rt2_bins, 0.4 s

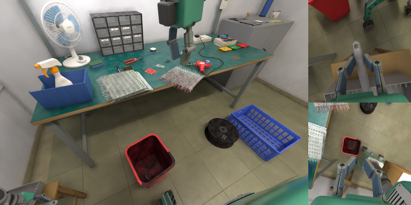R 399 -196 1085, 5 -17 -98, -97 -26 0, 22. L 358 431 475, -3 -34 -94, -99 10 0, 23. Base. Camera 120 -25 1225, 68 -24 -70, -33 -94 0

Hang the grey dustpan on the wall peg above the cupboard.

0 128 128 128 128 128 128 207 128 129 145 111 130 128 255 128 128 128
